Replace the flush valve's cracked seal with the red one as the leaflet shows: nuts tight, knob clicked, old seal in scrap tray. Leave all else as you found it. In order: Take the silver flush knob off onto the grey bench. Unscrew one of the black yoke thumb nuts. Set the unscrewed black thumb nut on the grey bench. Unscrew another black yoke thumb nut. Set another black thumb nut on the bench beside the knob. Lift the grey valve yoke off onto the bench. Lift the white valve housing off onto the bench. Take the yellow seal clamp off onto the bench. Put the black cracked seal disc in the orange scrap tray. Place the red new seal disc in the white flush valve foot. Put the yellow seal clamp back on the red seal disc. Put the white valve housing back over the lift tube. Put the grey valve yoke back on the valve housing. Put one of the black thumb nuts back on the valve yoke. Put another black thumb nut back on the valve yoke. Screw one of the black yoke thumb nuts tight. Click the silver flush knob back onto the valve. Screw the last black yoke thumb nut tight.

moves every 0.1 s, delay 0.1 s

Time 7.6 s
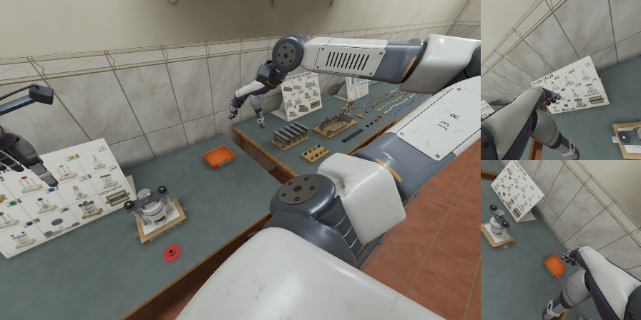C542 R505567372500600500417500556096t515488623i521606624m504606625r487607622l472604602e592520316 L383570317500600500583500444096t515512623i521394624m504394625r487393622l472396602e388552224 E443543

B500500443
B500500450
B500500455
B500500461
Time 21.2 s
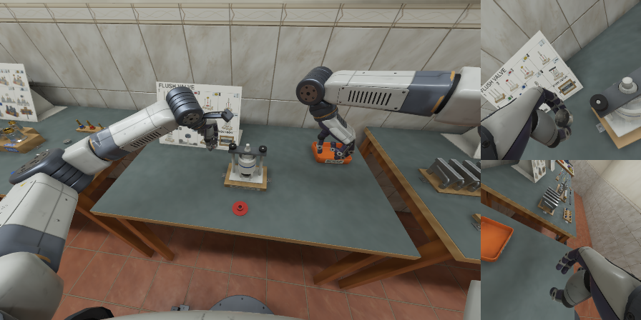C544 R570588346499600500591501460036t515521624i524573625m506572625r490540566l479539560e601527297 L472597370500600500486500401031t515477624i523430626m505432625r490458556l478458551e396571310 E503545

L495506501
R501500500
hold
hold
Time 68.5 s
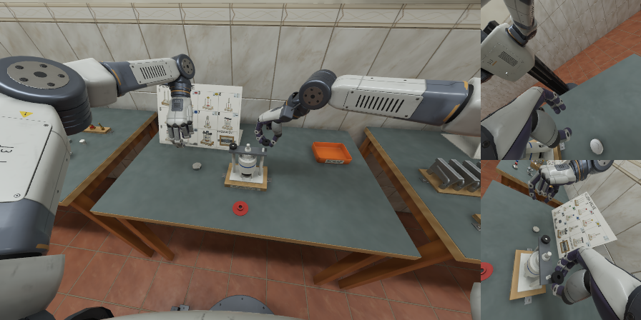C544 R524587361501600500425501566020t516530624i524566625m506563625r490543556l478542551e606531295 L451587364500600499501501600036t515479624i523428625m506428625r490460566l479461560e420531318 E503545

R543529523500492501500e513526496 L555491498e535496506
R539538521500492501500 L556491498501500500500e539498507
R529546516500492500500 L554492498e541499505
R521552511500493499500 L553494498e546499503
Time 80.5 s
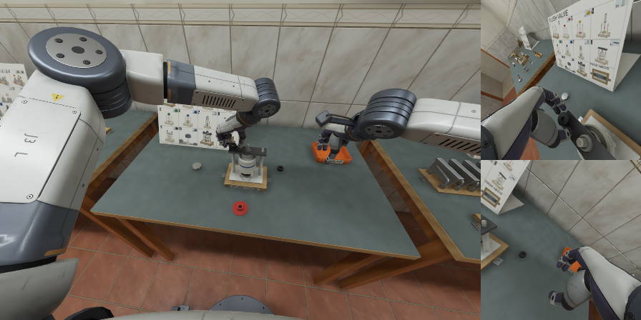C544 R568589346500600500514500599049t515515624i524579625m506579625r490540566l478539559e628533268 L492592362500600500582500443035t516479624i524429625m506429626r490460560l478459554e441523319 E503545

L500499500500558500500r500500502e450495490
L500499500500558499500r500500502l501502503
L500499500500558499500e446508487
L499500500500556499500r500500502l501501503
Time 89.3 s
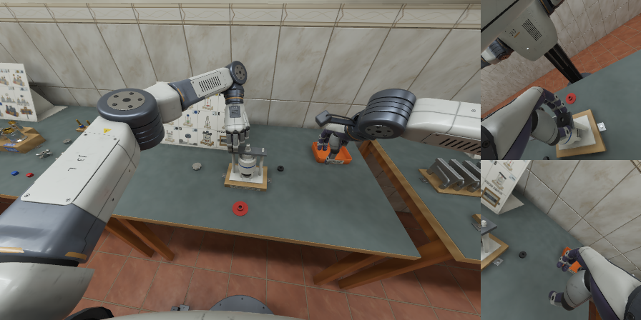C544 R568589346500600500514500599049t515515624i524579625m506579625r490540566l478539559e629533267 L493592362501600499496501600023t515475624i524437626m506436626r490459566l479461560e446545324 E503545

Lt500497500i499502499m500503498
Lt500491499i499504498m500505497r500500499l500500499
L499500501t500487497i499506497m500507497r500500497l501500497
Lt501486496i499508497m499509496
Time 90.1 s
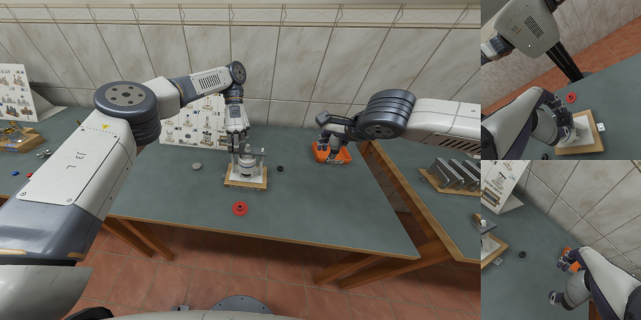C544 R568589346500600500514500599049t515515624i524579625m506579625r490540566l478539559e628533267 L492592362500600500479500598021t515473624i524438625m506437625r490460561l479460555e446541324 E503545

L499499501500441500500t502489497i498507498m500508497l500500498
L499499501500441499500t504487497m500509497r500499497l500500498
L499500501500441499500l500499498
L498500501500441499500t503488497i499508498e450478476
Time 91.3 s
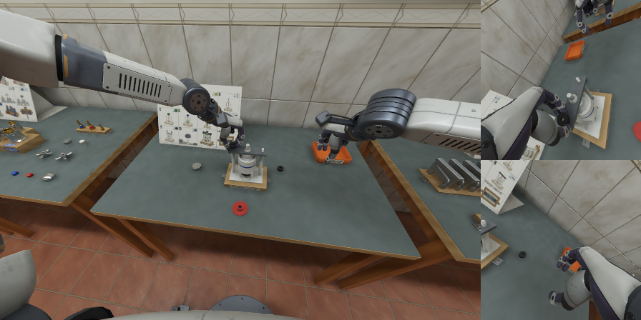C544 R568589346500600500514500599049t515515624i524579625m506579625r490540566l478539559e628533267 L493592362500600500423500436020t515472624i524438625m506437626r490458556l478458551e414507304 E503545

L498500499500477501500e528477489
L498500499500476501500e521486493
L498500499500474501500e520489494
L498500499500472501500e520491496
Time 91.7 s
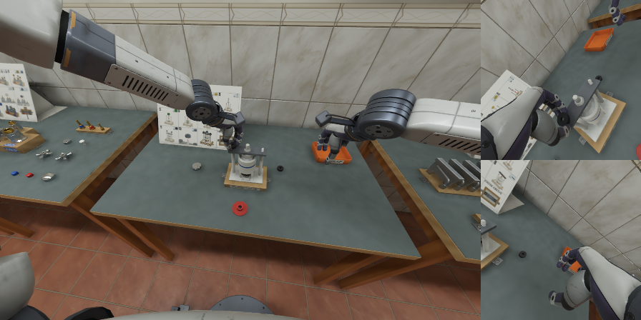C544 R568589346500600500514500599049t515515624i524579625m506579625r490540566l478539559e628533267 L493592362500600499449500414020t515472624i524438625m506437626r490458556l478458551e426497300 E503545

L499500498501471501500e515496500
L499501499501462501500e512506508
L499501499500450500500e512517518
L499500499500443500500e514527526
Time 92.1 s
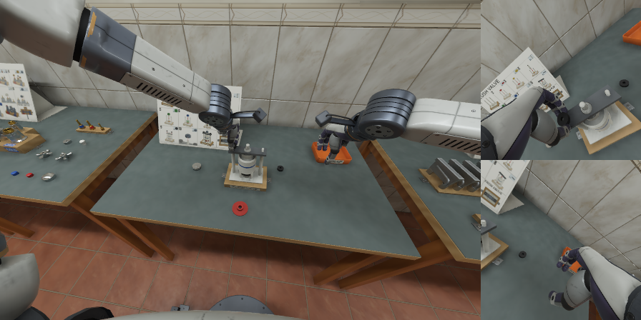C544 R568589346500600500514500599049t515515624i524579625m506579625r490540566l478539559e628533267 L493592362500600500495500400020t516473624i524438625m506437626r490458556l478458551e432496300 E503545

L500500499500442501500e517536531
L500500499500442501500e519545533
L500500499500441500500e522546529
L499500499500441500500
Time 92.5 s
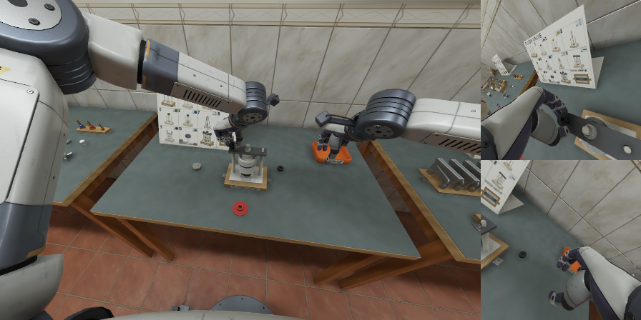C544 R568589346500600500514500599049t515515624i524579625m506579625r490540566l478539559e628533267 L492592362500600500570500429020t516473624i524438625m506437626r490458556l478458551e438510312 E503545

L500501499499441501500t502490498i498507498m500507497
L501500499499442501500t501495499i499502499m500502499
L501500499500448500500t500500499i500498500m500498500
L500500499500485500500t500502500i500497500m500497500
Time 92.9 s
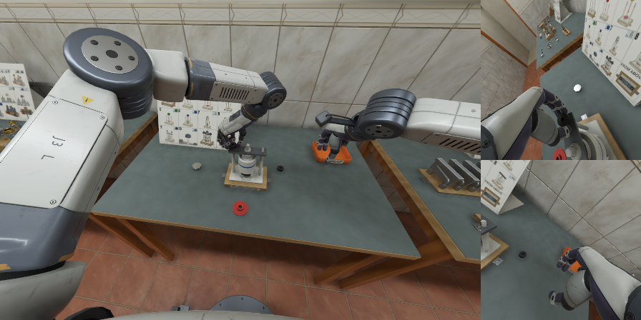C544 R568589346500600500514500599049t515515624i524579625m506579625r490540566l478539559e628533267 L492592362500600500600500505022t516474624i524438625m507437626r490458556l478458551e451523318 E503545

L500500500500527500500t500505500i500495500m500495500
L499500499500552500500t500507501i500491500m500491500r500502503l500501501
L499499499500558500500t499503500i500493500r500502506l501502505
L500500500500559500500t499499500i500497500m500497499r500500505l500501504
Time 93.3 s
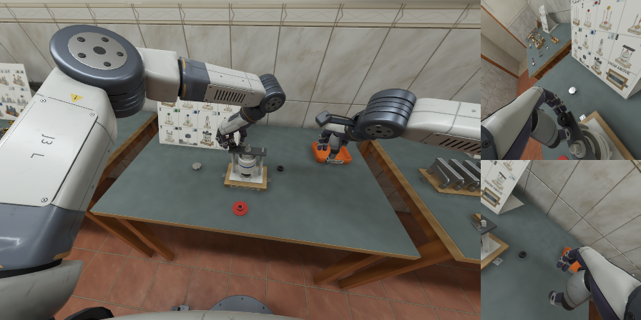C544 R568589346500600500514500599049t515515624i524579625m506579625r490540566l478539559e628533268 L492592362500600500595500468035t516479624i524430625m507429626r490459558l478459552e448522318 E503545

L500500501500558500500r500500503l500501503
L500500500500558499500r500500502l501502503
L500499500500558499500r500500502e446501490
L500500500500558499500r500500502l501501502
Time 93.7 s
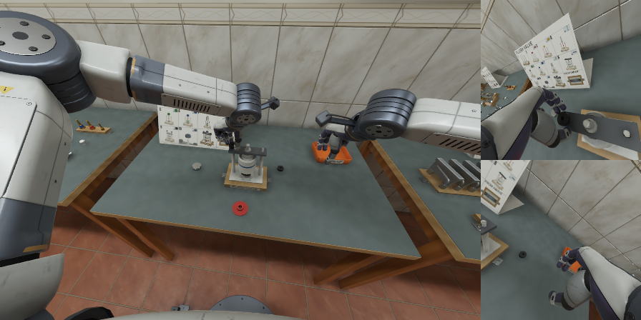C544 R568589346500600500514500599049t515515624i524579625m506579625r490540566l478539559e628533267 L493592362500600499540500408034t515478624i524429625m507428625r490460563l479461557e429519316 E503545

L499500500500557499500r500500502l500500501e449510487
L499500500500554499500r500500502l500499501
L499500501500548499500
L499501501500544499500l500499501
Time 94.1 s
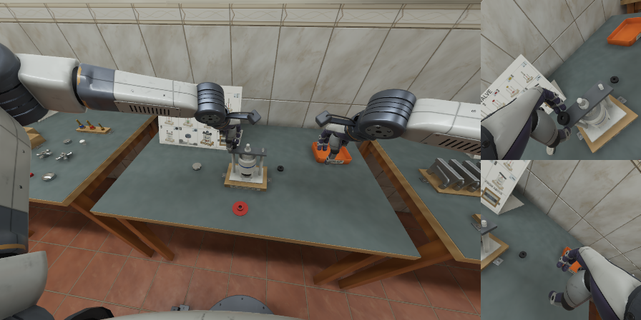C544 R568589346500600500514500599049t515515624i524579625m506579625r490540566l478539559e628533267 L493592362499600500462499407034t515477624i524429625m507428625r490459565l479461559e409522311 E503545

L500500501500541499500
L500500501500539499500e488519500
L500500502499537499500
L500500502499539499500
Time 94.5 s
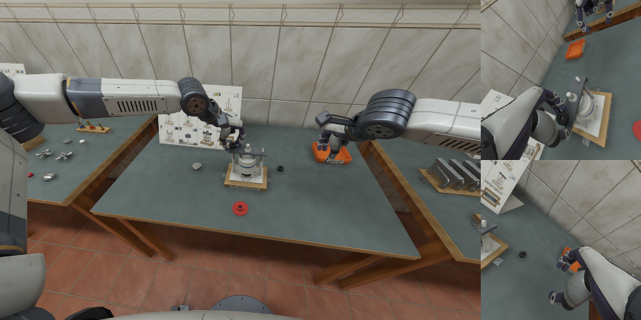C544 R568589346500600500514500599049t515515624i524579625m506579625r490540566l478539559e628533267 L493592362499600500418500443034t515477624i524429625m507428625r490459566l478461559e401530310 E503545

L499501501500541500500e506528511
L499501500500544500500
L500500500500549500500
L501501500500555500500e539520521
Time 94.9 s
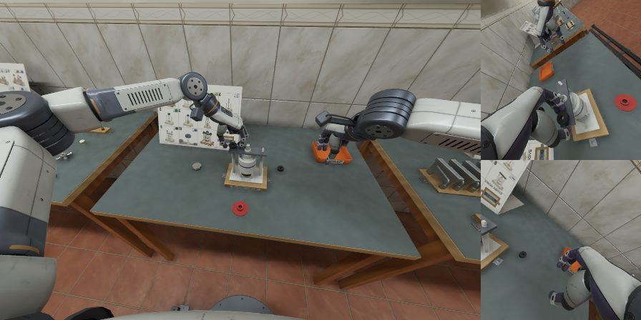C544 R568589346500600500514500599049t515515624i524579625m506579625r490540566l478539559e628533267 L492592362499600500400499499034t515477624i524429625m507428625r490459566l478461559e403542314 E503545

L501501501500558500500
L501500500500558500500
L500500500500558501500e563501515
L500500500500555501500t500496500i500505500m500504500
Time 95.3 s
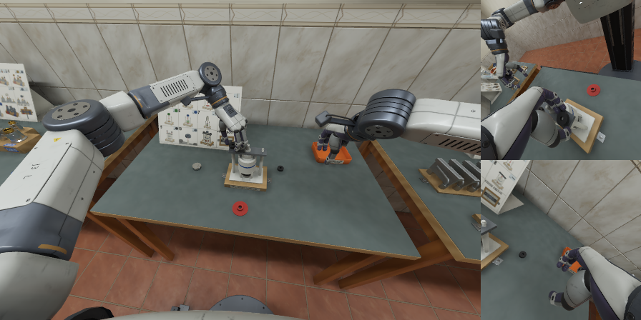C544 R568589346500600500514500599049t515515624i524579625m506579625r490540566l478539559e628533267 L492592362501600500431501572034t515477624i524429625m507428625r490459566l478461559e421549322 E503545

L501499500500544501500
L500500499500535502500t500496500i500505500m500504500e540493502
L500500500501531502500t500497500i500505500m500504500e535479498
L499500501501525502500t500501500i500505500m500504500e529474495
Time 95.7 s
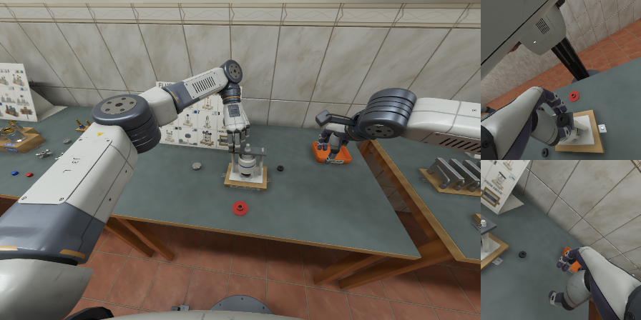C544 R568588346500600500514500599049t515515624i524579625m506579625r490540566l478539559e628533267 L493592362501600499484501599026t515474624i524434625m507433625r490459566l478461559e442547325 E503545

Li500505500m500504500
L500499500501504501500i500501500m500504500
Lm500505500
Lt500497500i499503499m500501500
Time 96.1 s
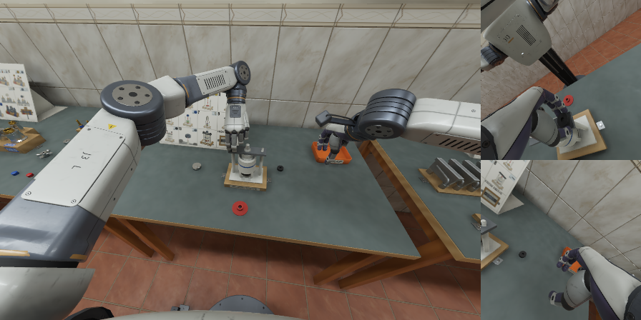C544 R568589346500600500514500599049t515515624i524579625m506579625r490540566l478539559e628533267 L493592362500600500502500600024t515476624i524437626m507437625r490459566l478461559e449541324 E503545

L500500501500497500500t500492498i499506498m499503498r500500499l501500499
L500500501500479500500t501487497i498508498m499505497r500500497l501500497e483498501
L499501501500457500500
L499500501500445500500t501491498i499507498r500500497l501500497e443491495
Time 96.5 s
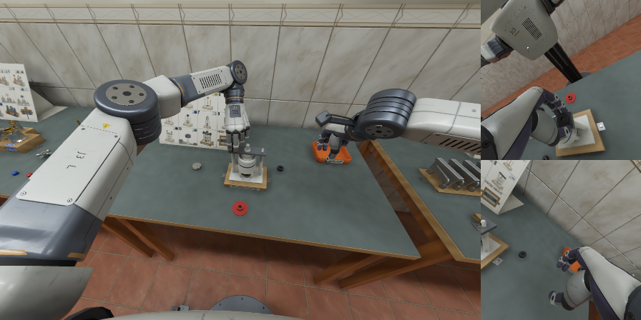C544 R568589346500600500514500599049t515515624i524579625m506579625r490540566l478539559e628533267 L492592362500600500483500598021t515473624i524438626m506437625r490459564l479461557e446541324 E503545

L499500500500441500500t501490498i499508498m500506498r500500497e434500492
L499500501500441500500t502489498l500500498
L499500501500441499500t503488497i498508497m500507497r500500497l500500498
L499500501501441499500l500500498
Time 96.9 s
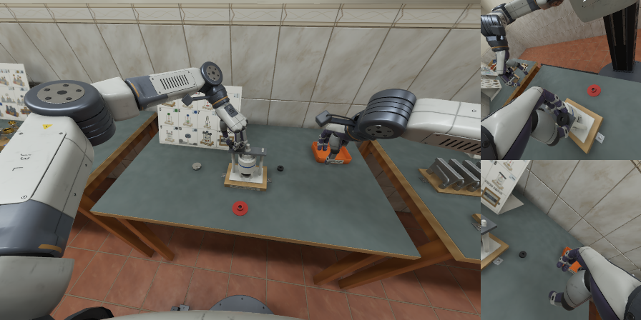C544 R568589346500600500514500599049t515515624i524579625m506579625r490540566l478539559e628533267 L493592362499600500416499554020t513473624i524438626m506436625r490460561l479461555e422540321 E503545

L498500501501441499500r500499497l500499498
L498500501501447499500e473466477
L498500500500453499500
L499500500500457500500i498510497r500499498l500499499
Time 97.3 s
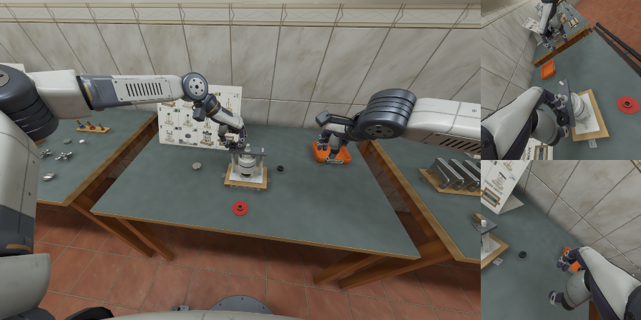C544 R568589346500600500514500599049t515515624i524579625m506579625r490540566l478539559e628533267 L493592362499600500402499478020t514472624i524438625m506436625r490459558l478460552e405531313 E503545

L499500500501460500500e523441481
L499500499501462500500
L498500499500464500500
L498500500500466501500e554451479
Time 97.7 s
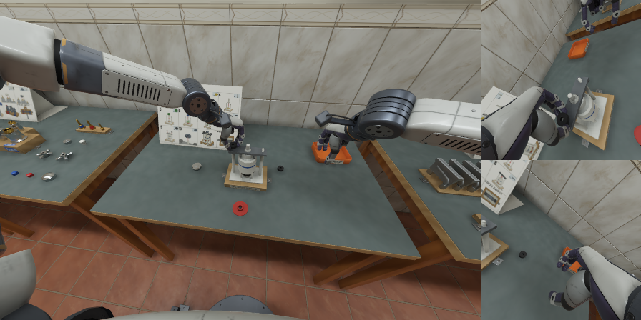C544 R568589346500600500514500599049t515515624i524579625m506579625r490540566l478539559e628533267 L493592362501600500429500430020t514472624i524438625m506436625r490458556l478459551e413509305 E503545

L498500499500469501500e541471486
L497500499501470501500e528485493
L497500499501470501500t504489497m500507498r500499500l500499499e519495499
L498500499500461501500e514505508
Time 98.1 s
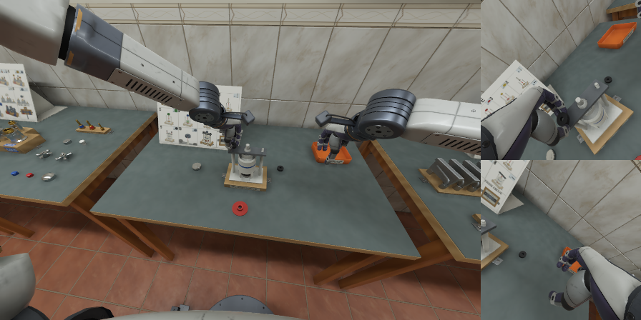C544 R568589346500600500514500599049t515515624i524579625m506579625r490540566l478539559e628533267 L493592362501600500466500406020t514472624i524438626m506436625r490458556l478459551e429495299 E503545

L499501499500449501500e513517518
L499500499500442501500e515528527
L499500499500442501500e517536531
L499500499500442501500e519544533
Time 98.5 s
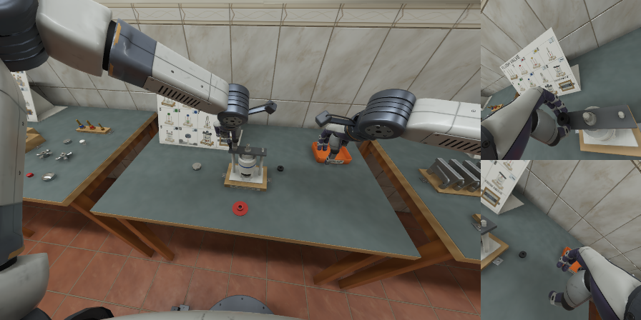C544 R568589346500600500514500599049t515515624i524579625m506579625r490540566l478539559e628533267 L493592362501600500536500407020t516473624i524438626m506437625r490457556l478458550e435501305 E503545

L499500499500441501500e523546529
L499501499499441501500
L500501499499442501500t501490498i498508498m500504499
L500500499500442501500t500496499i500502499m500501499
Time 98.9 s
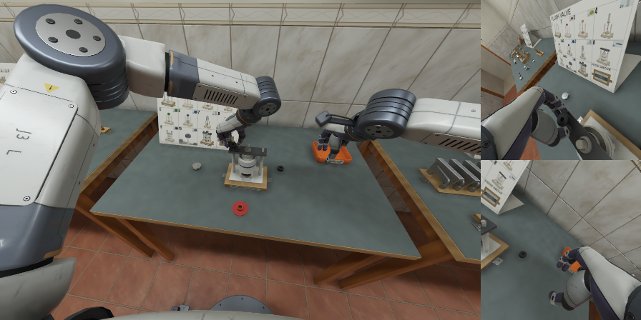C544 R568589346500600500514500599049t515515624i524579625m506579625r490540566l478539559e628533267 L492592362500600500593500464020t516474624i524439625m506438625r490457556l478458550e444517316 E503545

L500500499500447500500t500501500i500499500m500499500
L500501499500485500500t500502500i500496500m500497500
L500500500500527500500t501504500i500495500m500495500
L500499499500552500500t500506500i500490500m500492500r500501504l500501501
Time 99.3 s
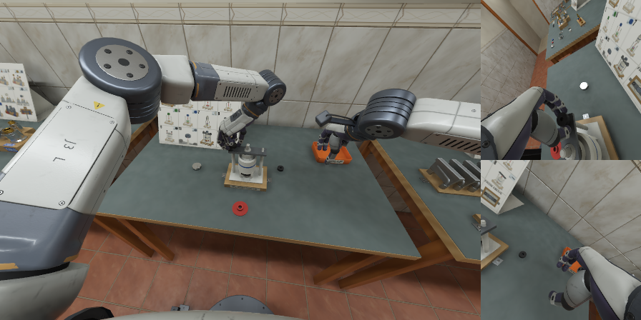C544 R568589346500600500514500599049t515515624i524579625m506579625r490540566l478539559e628533267 L492592362500600500600500507025t515475624i524436626m506435625r490457556l478458550e453526318 E503545

L499499499500558500500t500502500i500493500l501502505
L500500500500559500500i499497500m500497500r500503504l501502504
L500500501500558500500r500501505l501501506
L500499500500558500500r500501505l500501504
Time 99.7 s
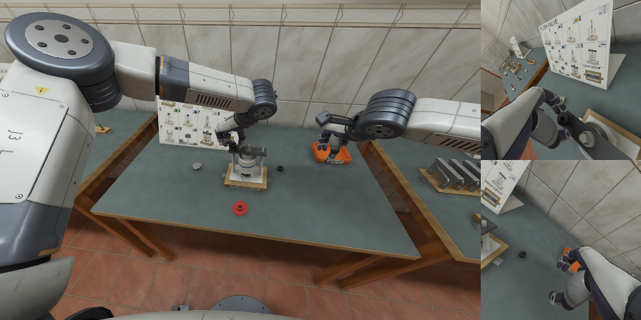C544 R568589346500600500514500599049t515515624i524579625m506579625r490540566l478539559e628533267 L492592362500600500573500432035t516478624i524428626m506428625r490460561l479460555e440519317 E503545

L500499499500558499500l500501504e446499489
L500500500500558499500r500500502l500500502
L499500500500558499500
L499500501500554499500e454517489
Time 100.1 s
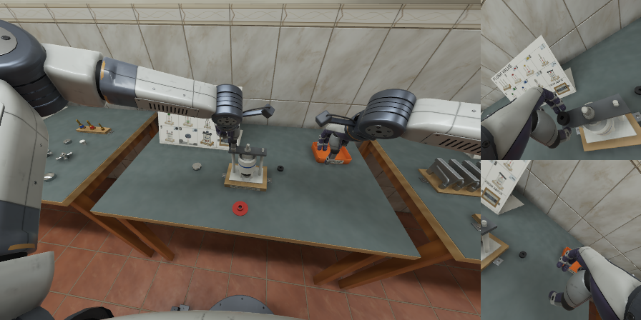C544 R568589346500600500514500599049t515515624i524579625m506579625r490540566l478539559e628533268 L493592362499600500500500400035t516478624i523429625m506428625r490460565l478461559e419519314 E503545

L499500501500548499500
L500500501500544499500
L500500501500541499500
L499501502500538499500e488519500
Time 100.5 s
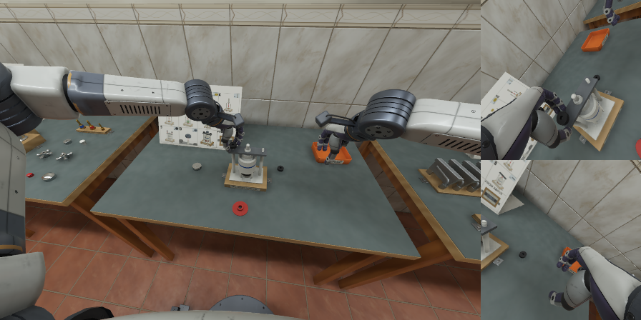C544 R568589346500600500514500599049t515515624i524579625m506579625r490540566l478539559e628533267 L493592362499600500436500423035t516478624i523429625m506428625r490460566l478461559e403526310 E503545

L499501502499538499500
L500500501499539500500
L500500500500541500500e506529511
L500500500500544500500
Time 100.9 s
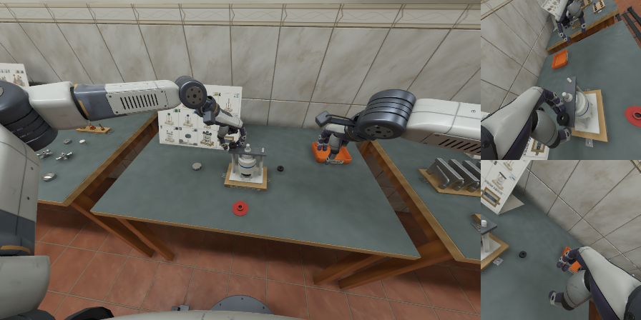C544 R568589346500600500514500599049t515515624i524579625m506579625r490540566l478539559e628533267 L492592362499600500405499468035t516478624i523429625m506428625r490460566l478461559e400536312 E503545

L500501501500549500500
L500501501500554500500e538519520
L501501500500558500500
L501500500500558500500
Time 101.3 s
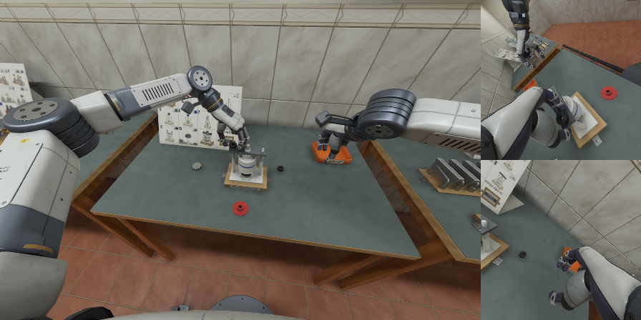C544 R568589346500600500514500599049t515515624i524579625m506579625r490540566l478539559e628533267 L492592362500600500408500539034t516478624i523429625m506428625r490460566l478461559e410546318 E503545

L501500500500558501500e564502516
L500500500500554501500t499496501i500505500m500505500
L500499500500544501500
L500501500500535502500t500496500i500505500m500505500e541491501
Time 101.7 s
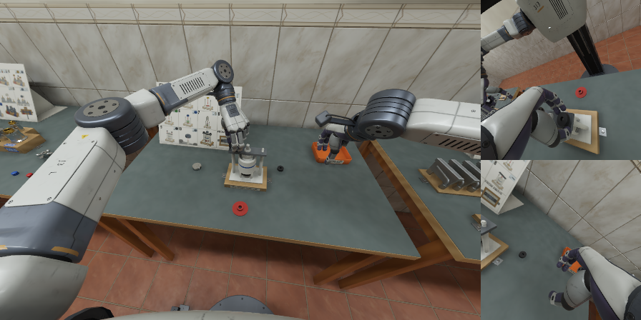C544 R568589346500600500514500599049t515515624i524579625m506579625r490540566l478539559e628533267 L492592362502600500462501593030t515476624i523431626m506431625r490460566l478461559e433549324 E503545

L500501500501531502500t500495500i500505500m500505500e536476498
L499499500501525502500t500499500i500505500m500505500e529473496
L499498500500513501500i500506500m500505500
L500499500500504501500t499496499i500502499m500501499
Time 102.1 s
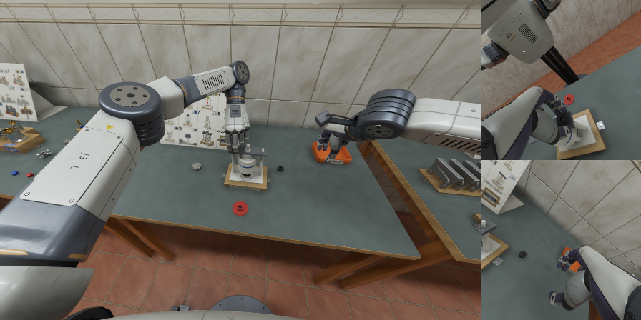C544 R568589346500600500514500599049t515515624i524579625m506579625r490540566l478539559e628533267 L492592362500600500500500600023t516475625i523437626m506436626r490460566l478461559e448542324 E503545

L499500501t500488497i500503498m500502498r500500499l501500499
Lt500484496i499505498m500504498r500500497l501500497
Lt500488497i499505498
Li499505499r500500497l501500497
